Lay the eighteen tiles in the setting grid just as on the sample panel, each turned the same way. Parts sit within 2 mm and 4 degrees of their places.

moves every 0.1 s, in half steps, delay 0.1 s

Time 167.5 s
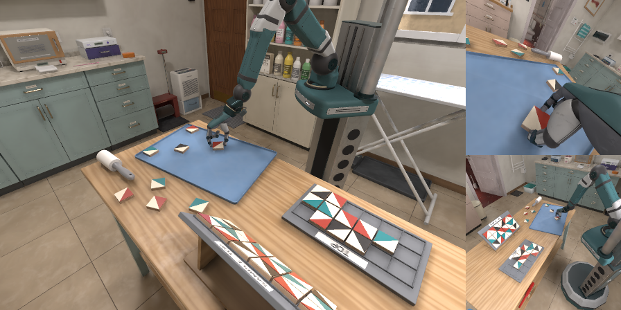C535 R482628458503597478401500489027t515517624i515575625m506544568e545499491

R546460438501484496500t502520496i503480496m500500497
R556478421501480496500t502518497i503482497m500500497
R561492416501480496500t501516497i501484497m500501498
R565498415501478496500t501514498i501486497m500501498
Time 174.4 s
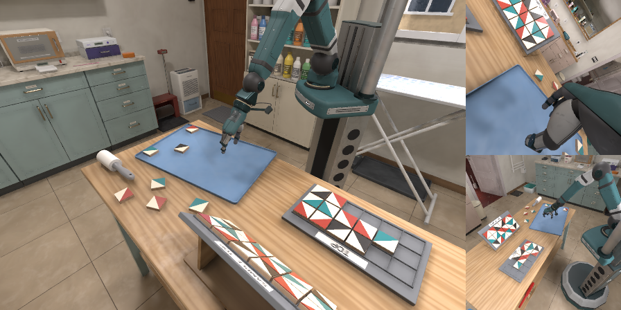C535 R495612427484598512441501419039t515509624i515584626m506544574e560491482

hold
hold
hold
B500500501
B504500508
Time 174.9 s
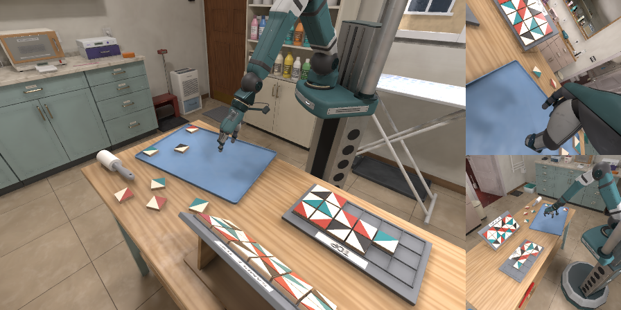C535 R494612429483598512441500420039t515509624i515584626m506544574e560491482

B512500521
R499500498 B522501536
B529501550
B535502560
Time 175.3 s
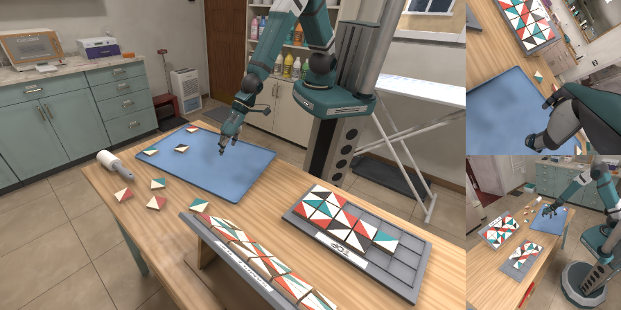C535 R494612421482598511445500416039t515509624i515584626m506544574e557491478

R499500498500498500500 B539502568
B542503572
R500502500 B542503573
R502500501500500500500 B541503570
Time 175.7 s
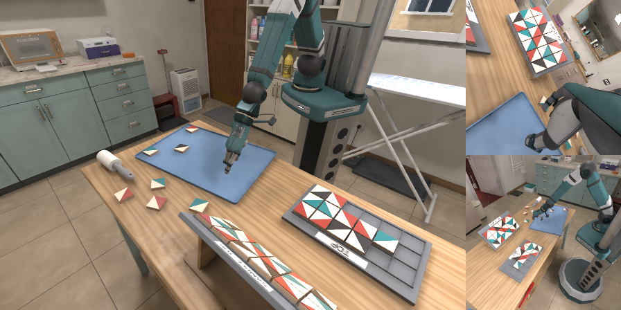C535 R500612395480598507463500407039t515509624i515584626m506544574e550491464

B537502562
B531502553
R500500500 B524501542
B516501527
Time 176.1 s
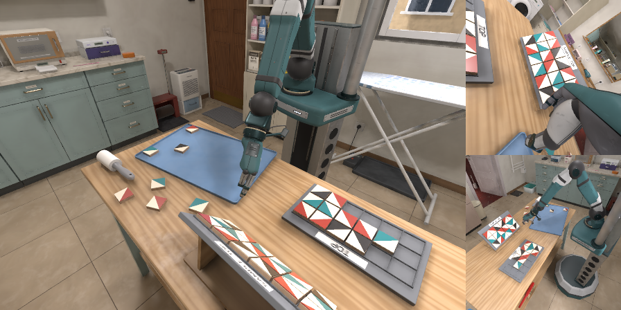C535 R509612372479598504482500402039t515509624i515584626m506544574e546491448

R499498502 B507500512
R499498502
hold
R500500500
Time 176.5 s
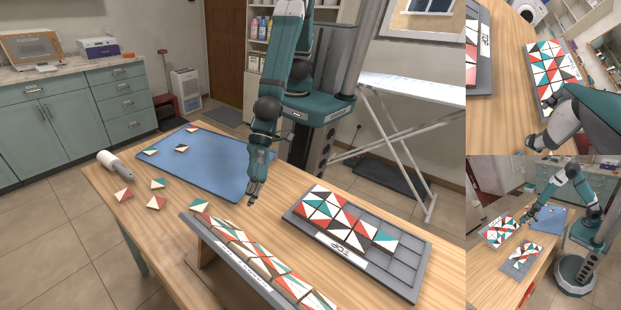C535 R512612366479598503486500401039t515509624i515584626m506544574e546491444

hold
hold
R474496505500506500500
R447494510500510500500
